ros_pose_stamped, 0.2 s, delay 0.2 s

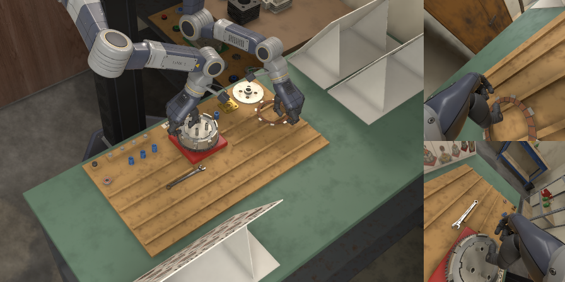R 440 -79 95, -3 10 -99, -2 -99 -10, 13, tips 18 27 106, 18 67 108, 6 43 74, -9 40 66, -21 39 59. L 548 244 29, 7 0 -100, -100 0 -7, 13, tips 18 -27 107, 17 -67 108, 6 -43 74, -10 -40 66, -21 -39 59. Base. Camera 1306 -699 1303, -49 42 -76, 61 79 3
right_pose: {position: {x: 0.4403, y: -0.0792, z: 0.0950}, orientation: {x: -0.999, y: 0.011, z: 0.013, w: 0.052}}
right_gripper: {position: 0.0128}
right_thumb: {thumb_x: 0.0178, thumb_y: 0.0272, thumb_z: 0.1061}
right_index: {index_x: 0.0178, index_y: 0.0667, index_z: 0.1076}
right_middle: {middle_x: 0.0061, middle_y: 0.0432, middle_z: 0.0742}
right_ring: {ring_x: -0.0094, ring_y: 0.0402, ring_z: 0.0658}
right_little: {little_x: -0.0213, little_y: 0.0394, little_z: 0.0592}
left_pose: {position: {x: 0.5481, y: 0.2442, z: 0.0291}, orientation: {x: -0.707, y: 0.707, z: -0.025, w: 0.024}}
left_gripper: {position: 0.0131}
left_thumb: {thumb_x: 0.0175, thumb_y: -0.0270, thumb_z: 0.1067}
left_index: {index_x: 0.0173, index_y: -0.0669, index_z: 0.1076}
left_middle: {middle_x: 0.0064, middle_y: -0.0433, middle_z: 0.0740}
left_ring: {ring_x: -0.0098, ring_y: -0.0400, ring_z: 0.0660}
left_little: {little_x: -0.0209, little_y: -0.0394, little_z: 0.0594}
base: {forward: 0.0000, left: 0.0000, turn_left: 0.000}

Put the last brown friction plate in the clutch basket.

right_pose: {position: {x: 0.4376, y: -0.0890, z: 0.1387}, orientation: {x: -0.997, y: -0.048, z: 0.016, w: 0.051}}
right_gripper: {position: 0.0125}
right_thumb: {thumb_x: 0.0178, thumb_y: 0.0271, thumb_z: 0.1063}
right_index: {index_x: 0.0177, index_y: 0.0668, index_z: 0.1075}
right_middle: {middle_x: 0.0058, middle_y: 0.0432, middle_z: 0.0734}
right_ring: {ring_x: -0.0095, ring_y: 0.0395, ring_z: 0.0660}
right_little: {little_x: -0.0212, little_y: 0.0394, little_z: 0.0595}
left_pose: {position: {x: 0.5475, y: 0.2439, z: 0.0133}, orientation: {x: -0.707, y: 0.706, z: -0.025, w: 0.025}}
left_gripper: {position: 0.0133}
left_thumb: {thumb_x: 0.0176, thumb_y: -0.0270, thumb_z: 0.1067}
left_index: {index_x: 0.0172, index_y: -0.0669, index_z: 0.1076}
left_middle: {middle_x: 0.0057, middle_y: -0.0435, middle_z: 0.0739}
left_ring: {ring_x: -0.0098, ring_y: -0.0400, ring_z: 0.0658}
left_little: {little_x: -0.0214, little_y: -0.0393, little_z: 0.0588}
